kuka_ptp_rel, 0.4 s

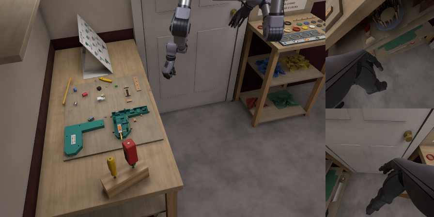R joints -29 1 136 -157 91 -165, 223 -64 1049, -37 44 -82, 92 6 -38, 96, tips 15 -12 123, 26 105 124, 5 106 125, -16 106 122, -40 102 103. L joints -52 9 97 0 -57 129, -11 340 785, 16 -41 -90, 53 -73 43, 19, tips 15 -23 124, 23 -70 126, 5 -44 74, -11 -40 66, -27 -37 59. Torso joints 730. Base. Camera -1478 235 1846, 73 9 -68, 9 -100 -4

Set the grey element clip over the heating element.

R: PTP_REL {A1 0.08, A2 -0.08, A3 -0.04, A4 -0.04, A5 0.04, A6 -0.04}
L: PTP_REL {A1 0.05, A2 0.05, A3 0.02, A4 0.03, A5 -0.04, A6 0.01}
L: GRIP(18.7)
SET_base({forward 17.2, left -10.4, turn_left -11.19})
